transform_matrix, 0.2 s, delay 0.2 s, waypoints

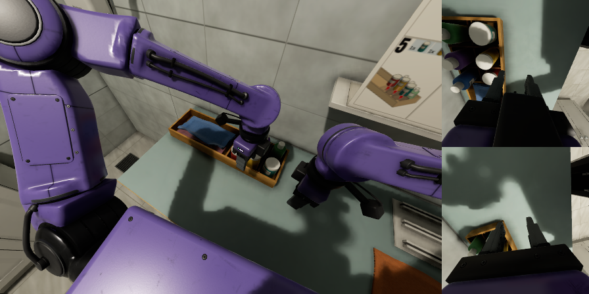R 323 -113 982, 0 0 -100, -95 31 0, 46. L 377 48 982, 0 -1 -100, -95 31 0, 45. Base. Head 22 54. Camera 118 28 1390, 54 22 -81, 38 -93 0
right matrix: -0.311 -0.950 -0.003 0.323 -0.950 0.311 -0.001 -0.113 0.002 0.002 -1.000 0.982; gripper: 0.046
left matrix: -0.309 -0.951 0.000 0.377 -0.951 0.309 -0.005 0.048 0.005 -0.002 -1.000 0.982; gripper: 0.045
base: 0.000 0.000 0.000
head: 0.386 0.942

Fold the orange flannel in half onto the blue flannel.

right matrix: -0.319 -0.948 -0.001 0.322 -0.948 0.319 -0.005 -0.113 0.005 0.000 -1.000 0.982
left matrix: -0.316 -0.949 -0.002 0.376 -0.949 0.316 0.001 0.048 -0.001 0.002 -1.000 0.982
base: 0.000 0.000 -0.220
head: 0.377 0.940
